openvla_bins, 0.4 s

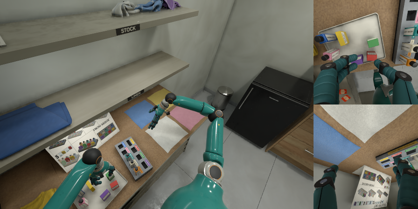R -44 106 1019, -57 62 55, 8 70 -71, 126, tips 0 -75 146, 12 74 147, -12 74 147. L -274 382 736, -5 71 70, 84 -35 41, 38, tips 0 28 146, 12 -27 146, -12 -27 147. Base. Camera 949, 5 -71 -70

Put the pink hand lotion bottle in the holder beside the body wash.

128 128 128 128 128 128 255 128 128 128 128 128 128 128 128 128 99 145 109 129 133 131 77 128 128 128 128 128 128 128 128 128 128 128 128
